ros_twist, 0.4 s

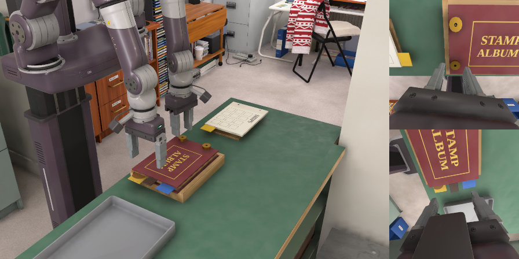R 437 -192 132, 1 1 -100, 100 0 1, 81. L 391 34 96, 1 -1 -100, -18 -98 0, 44. Base. Camera 1049 -892 747, -48 72 -50, 84 55 -1

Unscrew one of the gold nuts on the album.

right_twist: {linear: {x: 0.000, y: 0.000, z: 0.001}, angular: {x: 0.00, y: 0.00, z: 0.00}}
right_gripper: {position: 0.081}
left_twist: {linear: {x: -0.001, y: -0.001, z: -0.007}, angular: {x: 0.00, y: 0.00, z: 0.00}}
left_gripper: {position: 0.044}
cmd_vel: {linear: {x: 0.000, y: 0.000}, angular: {z: 0.000}}
